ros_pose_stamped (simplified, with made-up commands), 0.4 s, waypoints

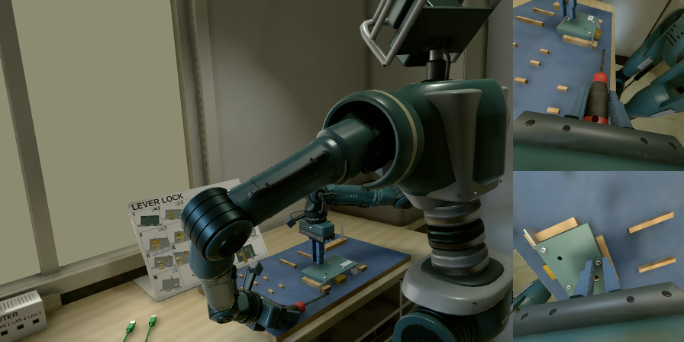R 377 2 61, 0 0 -100, 99 -14 0, 16. L 257 244 40, 0 -88 -48, -100 1 0, 33. Base. Camera -350 806 550, 76 -62 -19, -64 -77 -7
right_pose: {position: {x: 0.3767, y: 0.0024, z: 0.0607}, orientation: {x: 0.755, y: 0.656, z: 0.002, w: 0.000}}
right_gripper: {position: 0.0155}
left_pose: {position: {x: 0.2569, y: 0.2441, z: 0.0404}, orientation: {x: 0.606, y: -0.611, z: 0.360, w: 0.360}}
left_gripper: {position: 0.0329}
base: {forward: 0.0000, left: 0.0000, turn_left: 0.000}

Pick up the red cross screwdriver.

right_pose: {position: {x: 0.3835, y: -0.0164, z: 0.1122}, orientation: {x: 0.752, y: 0.659, z: -0.001, w: 0.002}}
left_pose: {position: {x: 0.2536, y: 0.2383, z: 0.0899}, orientation: {x: 0.690, y: -0.551, z: 0.273, w: 0.381}}
left_gripper: {position: 0.0000}
base: {forward: -0.0002, left: 0.0002, turn_left: 0.000}
